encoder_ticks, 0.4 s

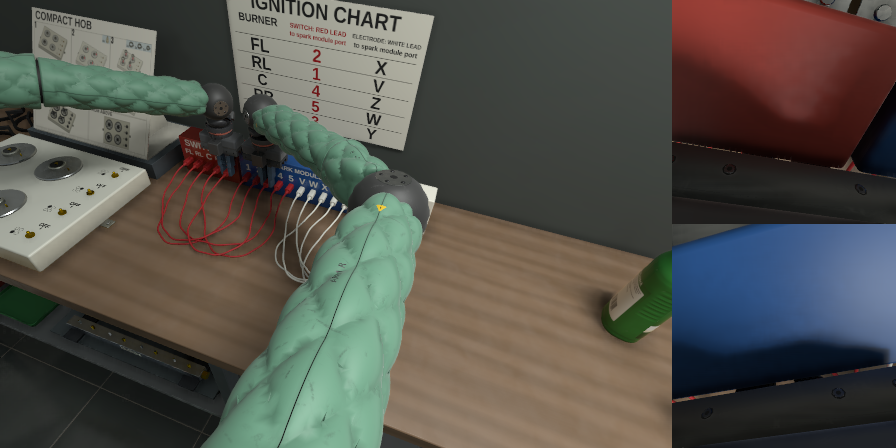R joints 81 8 -92 59 -96 82 -126, 955 87 54, 0 0 -100, -4 -100 0, 14. L joints 90 31 -108 71 96 -72 37, 961 216 53, 0 0 -100, -4 -100 0, 14. Torso joints 844. Base. Camera 231 -292 663, 71 16 -69, 29 -96 7
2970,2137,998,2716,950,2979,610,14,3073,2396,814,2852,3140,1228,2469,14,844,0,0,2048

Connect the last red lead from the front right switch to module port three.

2971,2138,998,2717,948,2976,610,29,3074,2397,815,2853,3137,1231,2471,29,844,0,0,2048
